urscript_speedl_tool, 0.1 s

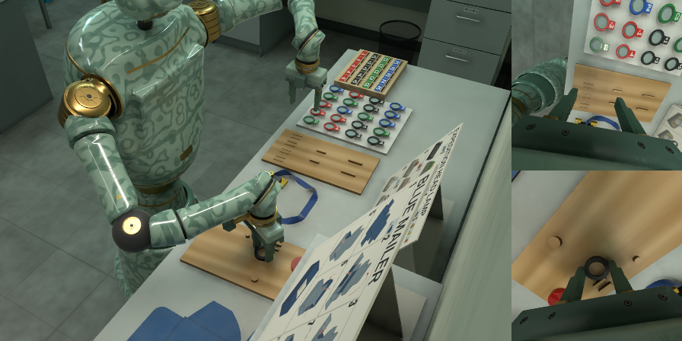R 2 1023 811, 0 100 0, -55 0 83, 43. L 131 897 1263, 0 100 0, 86 0 -50, 68. Base. Camera 1049, -1 68 73, 100 2 0

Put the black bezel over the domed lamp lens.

speedl(in_tool([-0.012, 0.007, -0.070, 0.00, 0.00, -0.09]), a=5) # right
rq_move(177) # right
speedl(in_tool([0.000, 0.000, 0.000, 0.00, 0.00, 0.00]), a=5) # left
rq_move(98) # left
set_base([0.000, 0.000, 0.00])
